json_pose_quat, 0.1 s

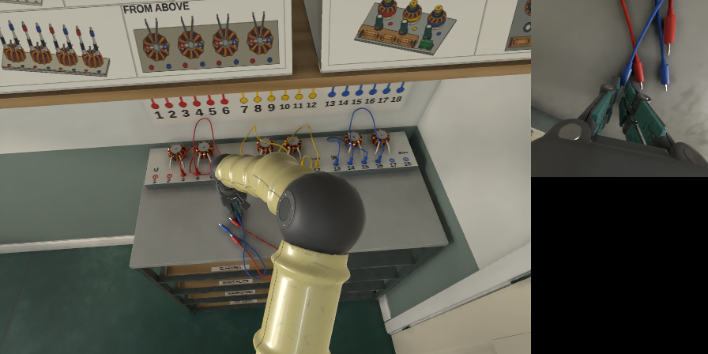R 756 -14 21, 0 -1 -100, -53 85 -1, 11. Base. Camera 302 -233 965, 53 13 -84, 20 -98 -3
{"arm": {"position": [0.756, -0.014, 0.021], "rotation": [0.001, -0.274, 0.962, -0.004], "gripper": 0.011}, "base": [0.000, 0.000, 0.000]}

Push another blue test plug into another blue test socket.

{"arm": {"position": [0.766, -0.011, 0.021], "gripper": 0.009}}
